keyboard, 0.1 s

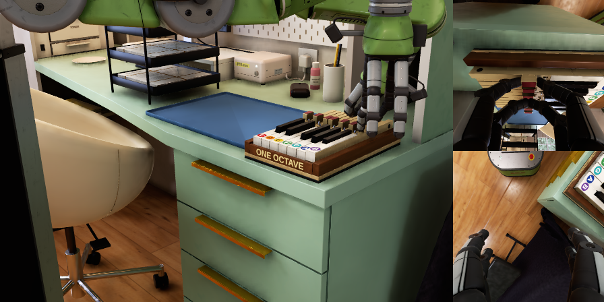R 232 231 765, 0 100 0, 19 0 98, 126, tips 18 -74 147, 18 74 147, -18 74 147, -18 -74 147. L 275 327 1054, -31 89 35, -74 0 -67, 19, tips 19 18 146, 18 -17 145, -18 -5 140, -18 5 141. Base. Camera 407, -1 35 94, 100 3 0

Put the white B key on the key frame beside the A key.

L> a1 f2 x15
